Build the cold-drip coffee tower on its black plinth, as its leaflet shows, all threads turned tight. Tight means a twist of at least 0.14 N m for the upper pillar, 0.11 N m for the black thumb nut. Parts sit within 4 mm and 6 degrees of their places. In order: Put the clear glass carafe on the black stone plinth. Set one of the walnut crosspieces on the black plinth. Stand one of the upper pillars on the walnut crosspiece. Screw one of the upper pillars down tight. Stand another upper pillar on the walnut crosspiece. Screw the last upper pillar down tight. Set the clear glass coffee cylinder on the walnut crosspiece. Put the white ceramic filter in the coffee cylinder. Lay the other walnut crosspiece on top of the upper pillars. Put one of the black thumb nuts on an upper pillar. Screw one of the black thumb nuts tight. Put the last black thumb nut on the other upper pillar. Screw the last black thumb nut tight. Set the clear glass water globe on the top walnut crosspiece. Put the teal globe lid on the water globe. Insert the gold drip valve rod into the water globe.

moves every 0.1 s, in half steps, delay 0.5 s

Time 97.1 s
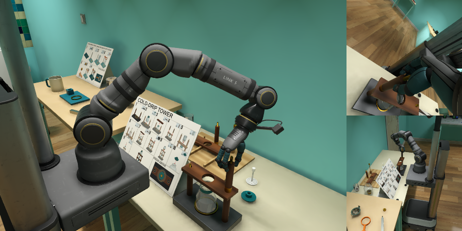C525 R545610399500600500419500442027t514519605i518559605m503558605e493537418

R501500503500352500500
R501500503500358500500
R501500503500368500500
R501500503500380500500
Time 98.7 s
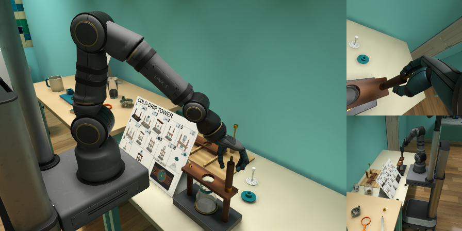C525 R545610398499600500599501489031t513517605i517561605m504561605e457517408

R511508491584448522500
R510512492587444529500
R503510495569456527500
R499506497543472519500
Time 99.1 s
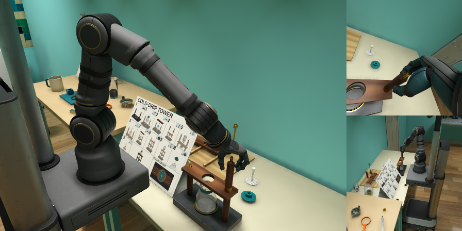C525 R545611398496598519599502513031t513517605i517561605m504561605e461518405

hold
R498500503
hold
hold
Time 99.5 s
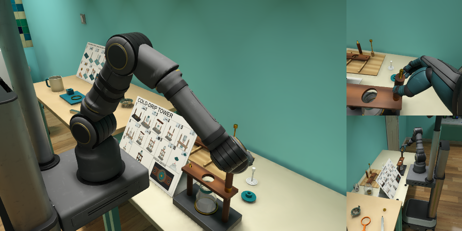C525 R546612398474579556591501541031t513517605i517561605m504561605e479527394

hold
hold
R502500504
hold
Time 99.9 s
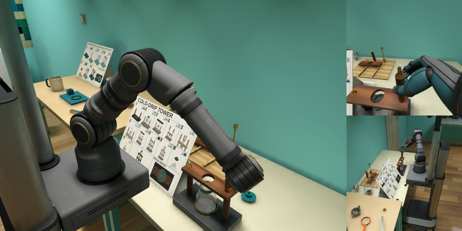C525 R546612398465569563587500549031t513517605i517561605m504561605e487535388

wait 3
Rt500506500i500497500m500496500
R500500500498502499500t500507500i500495500m500495500
hold
Rt500506499i500495500m500495500
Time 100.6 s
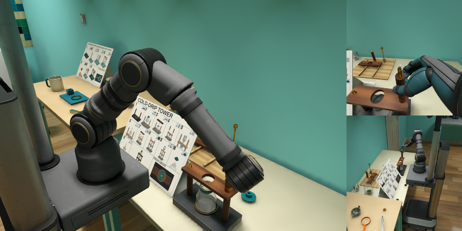C525 R546612398465569563587500549031t513517605i517561605m504561605e487535388

R502500501500502500500t499500499i500495500m500495500
Ri500495500m500495500
Rt500506498i500497499m500499499
R500498500500502500500t502519495i500492497m500497498
Rt503529489i499485494m500493497
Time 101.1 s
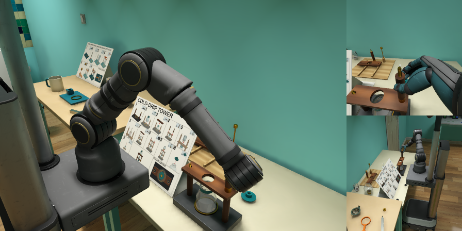C525 R546612398466570563588500548021t513523605i517556605m504556605e487535388

Rt504531487i499483493m500491496
R502498501500502500500i499482493m500490496
Ri500482492
R502500501500502500500
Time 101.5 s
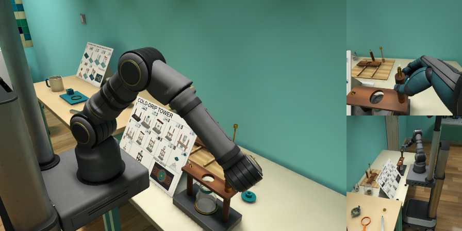C525 R546612398466570563588500547018t513522604i517553605m504553605e487535388

R502500501500506500500
R500500500500518500500
R498498499500534500500
R498498499500544500500
R498498499500550500500
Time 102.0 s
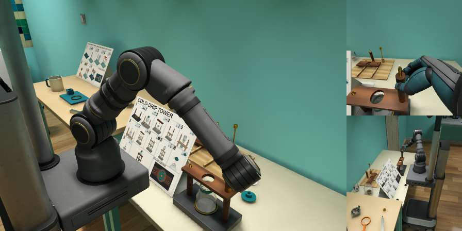C525 R545612398467570563589500546015t512525604i517553605m503553605e486534388

R497500501500552500500
R497500501500550500500
R498500499500536500500
R501500498500522500500
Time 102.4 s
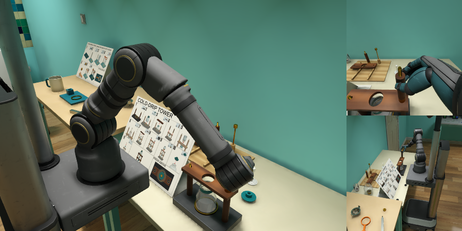C525 R545612398474570567593500536015t512525604i518553605m503553605e484533389

hold
R503500499
hold
hold
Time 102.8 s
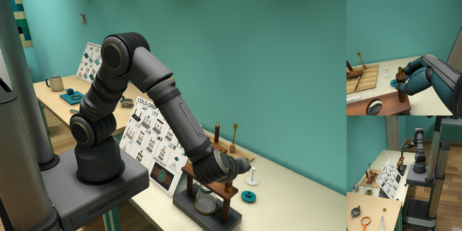C525 R545612398491570571599500513014t512525604i518552605m503553605e478527392

R504498498500508500500t507529487
R504498498500516500500
R504498498501524498500
R503498499501526498500
hold
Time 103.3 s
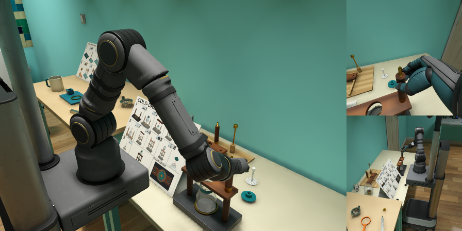C525 R545612398498570571600500503014t511526604i518553605m503553605e475525393

R503500499500512500500
Rt509529487i498482492
hold
hold
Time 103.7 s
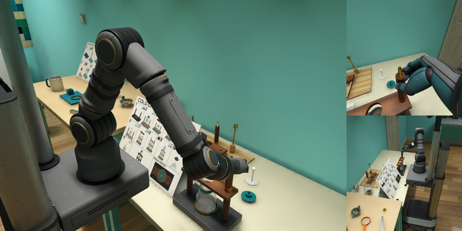C525 R545612398502570571600500497014t511525604i518552605m503553605e474524394

R502500501500500500500
hold
hold
hold
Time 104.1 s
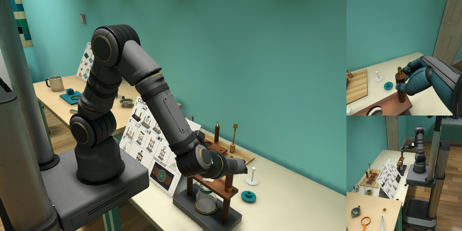C525 R545612398508570571599500489014t511526604i518553605m503553605e472523395

R503500502t507526489i501484494m501493497
R504500501t503511497i501493498m500497499
Rt500499500i499500500m500501500
R504496501t500499500i499501500
R502476489t500499500i499502500m500502500
R500454478t501499500i500503500m500503500
R498434467t501497499i500505500m500505500
R497428469t501491499i501510500m500510500
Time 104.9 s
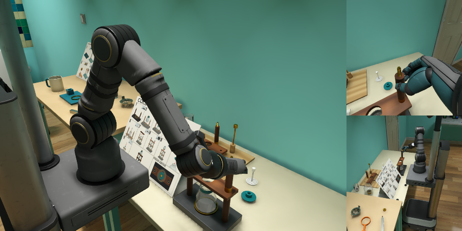C525 R545612398508570571599500489015t512525604i516553605m503552605e472523395

R502444511495492497500t501490500i501510500m500511500
R507464565487482494500i502507500
R514484613481474492500
R516492635479472491500t500499500
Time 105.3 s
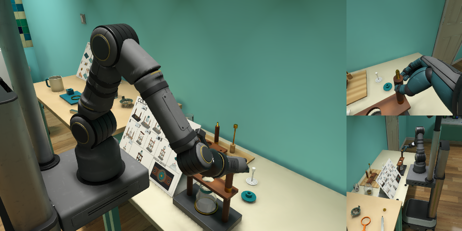C525 R546609396508570571599500489020t511522605i515555605m503554605e471522395

R516496645478470490500
R518498646478470490500
R517498648478470490500
R517498648479470488500
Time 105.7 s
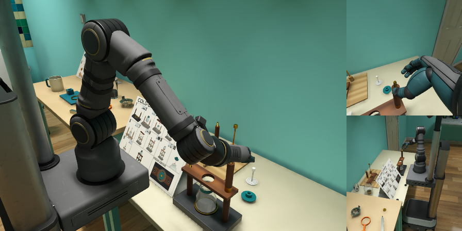C525 R545599396507571570600498492040t512513604i517566605m503565605e465520398

R517498648479470488500m501500500
R517498648479470488500
R517498648478470490500
R517498648478470490500
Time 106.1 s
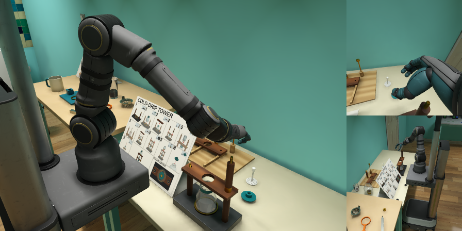C525 R548599419500579561599493509042t512512604i518567605m503567605e462518404

R516498650478470490500
R517500648479470488500
R517508648479470488500
R516516645479468488500
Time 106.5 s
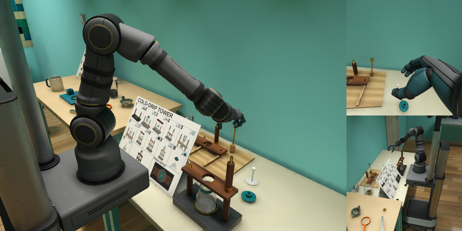C525 R550599442495586550596489527042t512512604i518567605m503567605e464518408

R515530644479468488500
R514542641479468488500
R513556636479470488500
R514564631479470488500
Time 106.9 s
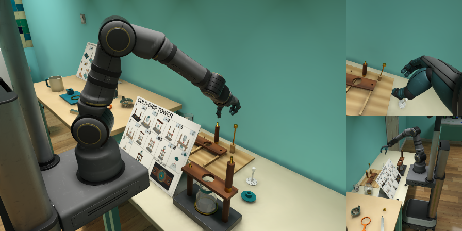C525 R553599466493592537589489545042t512512604i518567605m504567605e470521413

R513570629479470488500
R513574624479470488500
R511580613479472488500
R510582598481474489500
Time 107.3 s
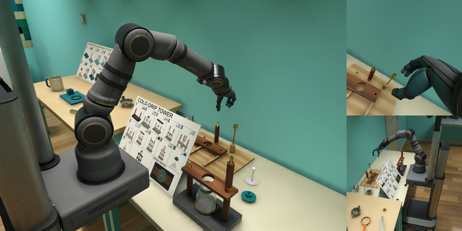C525 R555603489493597524579491561042t512512604i518567605m504567605e479527424

R507580569484480492500
R504570541489486495500
R502548518495492497500
hold
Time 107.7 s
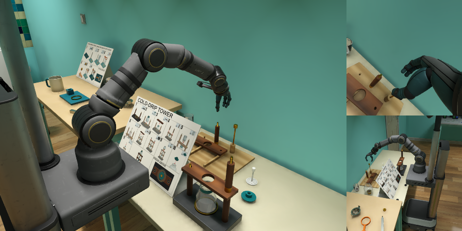C525 R558614510495599511566495575042t512512604i518567605m504567605e487540439

hold
hold
hold
hold
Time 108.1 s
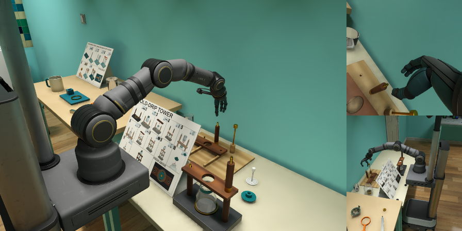C525 R559627524499600501556500583042t512512604i518567605m504567605e490557451

hold
R501498496
hold
hold
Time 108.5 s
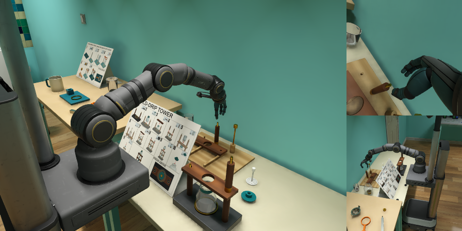C525 R559630524500600500555500584042t512512604i518567605m504567605e491559452

hold
R497522498
R492542497
R492558497
R495556497500498500500
R498552496
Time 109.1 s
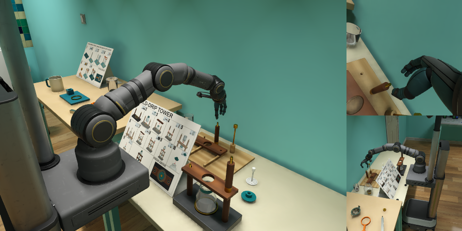C525 R559630524500600500555500584042t512512604i518567605m504567605e491559451

R499548497
R498546499
R500542500
R500530500
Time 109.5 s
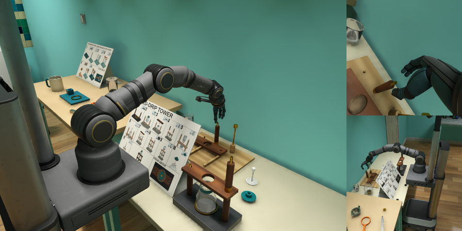C525 R558636524500600500555500584042t512512604i518567605m504567605e491560452

R501516498
hold
hold
hold
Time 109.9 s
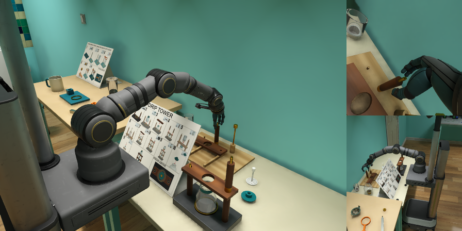C525 R558644524500600500554500584042t512512604i518567605m504567605e493565452

Rt500503500i500497500m500498500
R500498500t500505500i500495500m500496500
Rm500496500
Rt500504500i500495500m500496500
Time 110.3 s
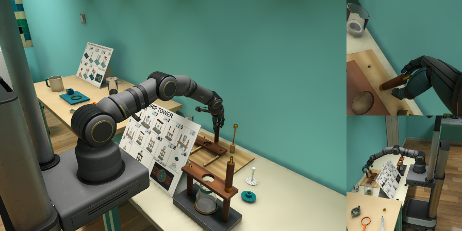C525 R558647524500600500554500584042t512512604i518567605m504567605e494567452

Rt500504500i500496500m500496500
Rt500504500i500496500m500496500
Ri500496500m500496500
Rt500504500i500496500m500496500
Ri500496500m500496500
Rt500504500i500496500m500496500
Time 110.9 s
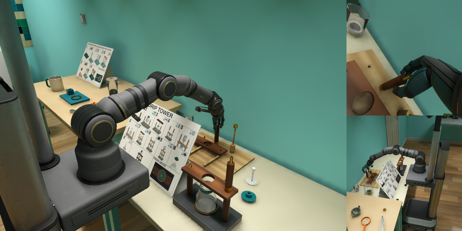C525 R558647524500600500554500584034t512516604i518562605m504563605e494567452

Rt500504500i500496500m500496500
Rt500502500i500499500m500496500
Rt500499500i500501500m500496500
Rm500496500
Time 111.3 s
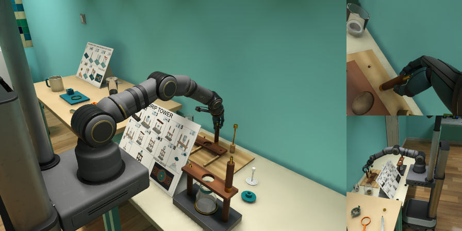C525 R558647524500600500554500584024t513520604i518556605m504557605e494567452

Rt500504499i500496499m499500500
Rt501511497i500493498m500500499
R500496500
R500480500t501510498i500493498m500498499
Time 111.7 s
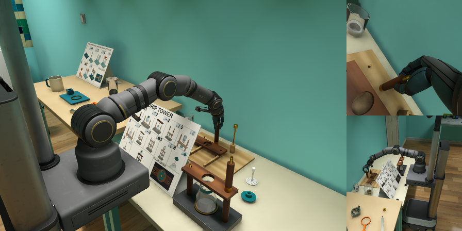C525 R558647524500600500554500584018t513523605i518554606m504553605e494567452

R500460500t501510498
R501450498
R499450497
R499466497t502511497i499491498m500497499
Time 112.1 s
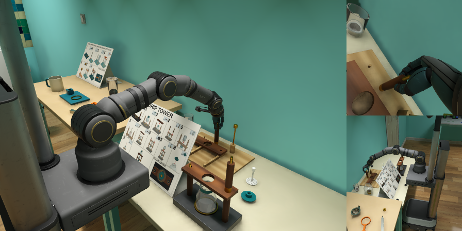C525 R558647524500600500554500584016t512523604i518553605m503552605e494567452

Rt502512496i499490497
Rt502514496i499489497m501496499
hold
Ri499489496
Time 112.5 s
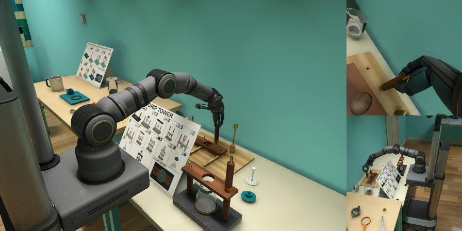C525 R558643524500600500554500584015t512524604i518553605m503552605e493564452

hold
R499484494500496500500
R494458484500490500500
R488424471500480500500
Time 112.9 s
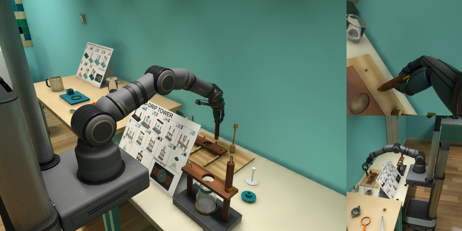C525 R558639524500600500554500584015t512525604i518553606m503551605e492562451

R482396459500472500500
R477378451502466501500
R475370447501464503500
R475366447501462503500
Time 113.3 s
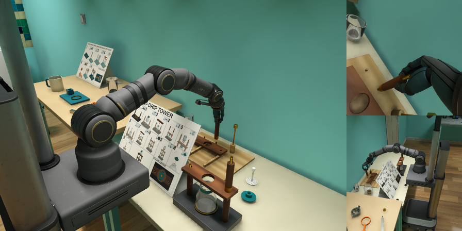C525 R558639524500600500554500584015t512525604i518553605m504551605e492561451

R475366447499462502500
R475366447500462500500
R476366446499462502500
R476366446501462503500
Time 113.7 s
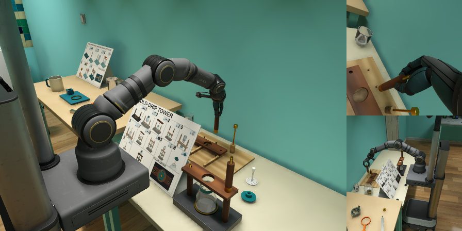C525 R556627519500600500544500590015t512525604i518553605m504551605e492550444

R476366446501462503500
R472372438502462501500
R465382426502460501500
R459400410501458503500
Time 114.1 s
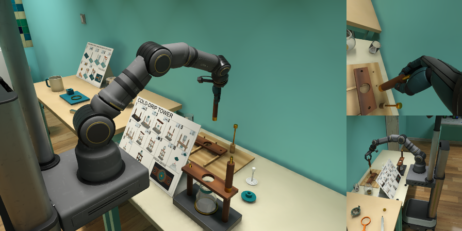C525 R551603510500600500522500597015t512525604i518553605m504551605e489539435

R451424393499456502500
R446450382499458502500
R442472377499460502500
R445488387501466503500
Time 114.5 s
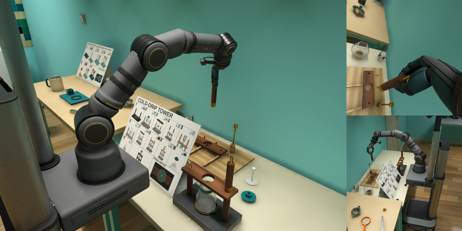C525 R547582501499600501501499600015t512525604i518553605m504551605e487534429

R454496407501472503500
R469500434501480503500
R484500463
hold
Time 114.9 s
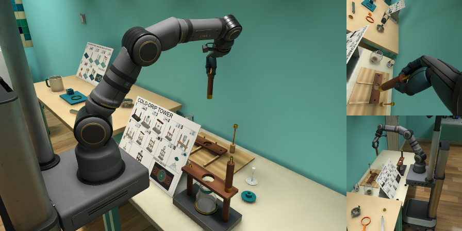C525 R539568485499600501478499598015t512525604i518553605m504551605e481527421

hold
hold
hold
hold
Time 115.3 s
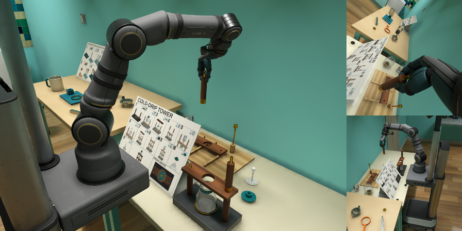C525 R531566469499600501462498592015t512525604i518553605m504551605e474522414

hold
hold
Rt503514496m500497498
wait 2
B497498500
B487493500
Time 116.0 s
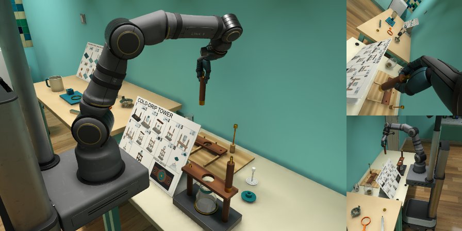C525 R531566467498600501460498592015t512525604i518553605m504551605e473522414

B473485500
B461478500
B453473499
B449472499
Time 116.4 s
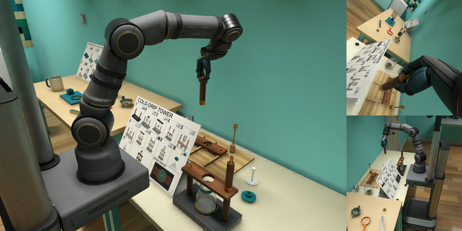C525 R531566467498600501460498592015t513524604i518553605m504551604e473522414

R500500500 B450473499
B457476500
B467481500
B481489500
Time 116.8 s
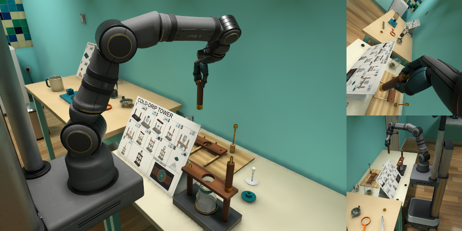C525 R526566454498600501460498592015t513524604i518553605m504551604e470522403

hold
hold
hold
hold
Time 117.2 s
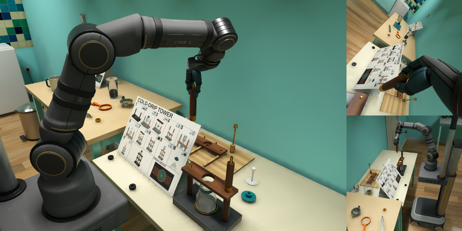C525 R519566432498600501460498592015t513524604i518553605m504551604e462522382

hold
hold
hold
R500522500500494500500
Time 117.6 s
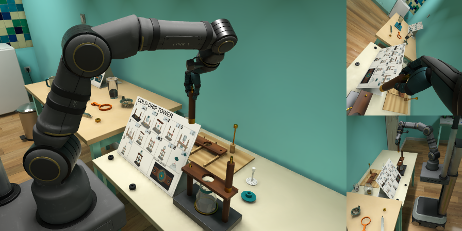C525 R518567430498600501460498592015t513524604i518553605m504551604e461522376

R500548500500488500500
R500580500500480500500
R500600500500474500500
R500612500500470500500
R500616500500468500500
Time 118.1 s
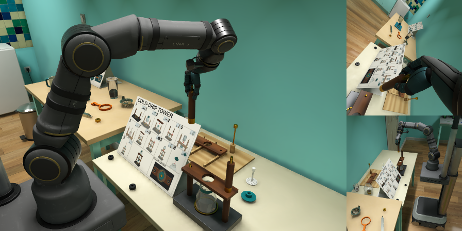C525 R518567430498600501460498592015t513524604i518553605m504551604e461522376

R500612500500470500500
R500604500500474500500
R500588500500480500500
R500566500500486500500
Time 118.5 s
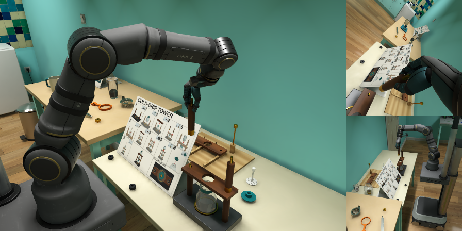C525 R518579430498600501450498587015t513524604i518553605m504551604e463523377

R498540499
hold
Rt501509498i499492498m500499500
Rt501511497i499491497
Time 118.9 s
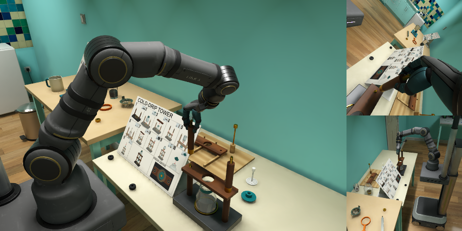C525 R518596430498600500438498578015t513524604i518553605m504551604e471528378

Rt501512497i499490497
Rt501514496i499489496m500497499
R503500499
R503504499498500499500
